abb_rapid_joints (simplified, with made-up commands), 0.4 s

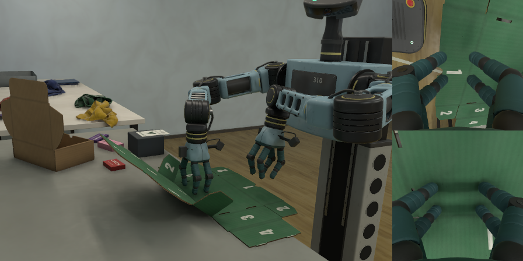R joints 78 18 -87 82 -101 88 152, 492 -33 798, 0 0 -100, -3 100 0, 52, tips 18 -33 131, 19 35 131, -19 34 131, -19 -32 131. L joints 86 33 -92 136 -107 93 115, 318 60 846, 21 1 -98, 96 20 20, 28, tips 19 22 131, 19 -22 131, -19 -22 131, -19 22 131. Torso joints 599. Base. Camera 912 871 1210, -41 -88 -24, -91 41 2
T_ROB_R: MoveAbsJ [78.1,18.1,-86.7,82.3,-101.1,87.9,152.3], v10, fine, tool0;
T_ROB_R: g_MoveTo 51.9;
T_ROB_R: Set_thumb [18.3,-33.3,131.4];
T_ROB_R: Set_index [18.6,34.8,131.5];
T_ROB_R: Set_middle [-18.6,34.5,131.5];
T_ROB_R: Set_ring [-18.6,-32.4,131.3];
T_ROB_L: MoveAbsJ [85.7,32.6,-92.3,135.9,-107.4,92.6,115.1], v10, fine, tool0;
T_ROB_L: g_MoveTo 27.9;
T_ROB_L: Set_thumb [18.8,22.3,131.1];
T_ROB_L: Set_index [18.6,-21.9,131.1];
T_ROB_L: Set_middle [-18.6,-21.8,131.1];
T_ROB_L: Set_ring [-18.6,21.8,130.8];
Set_torso [599.4];
Set_base [0.0,0.0,0.0];

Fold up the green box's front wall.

T_ROB_R: MoveAbsJ [77.8,14.4,-87.1,74.3,-101.3,86.7,147.3], v80, fine, tool0;
T_ROB_R: g_MoveTo 57.3;
T_ROB_R: Set_thumb [18.4,-36.3,131.5];
T_ROB_R: Set_index [18.6,36.8,131.5];
T_ROB_R: Set_middle [-18.6,31.5,131.4];
T_ROB_R: Set_ring [-18.6,-33.7,131.2];
T_ROB_L: MoveAbsJ [85.7,32.6,-92.2,135.5,-107.2,92.5,114.6], v40, fine, tool0;
T_ROB_L: Set_index [18.6,-22.0,131.0];
T_ROB_L: Set_middle [-18.6,-21.8,131.0];
T_ROB_L: Set_ring [-18.6,22.5,130.7];
Set_torso [598.5];
Set_base [-16.3,1.7,-0.9];
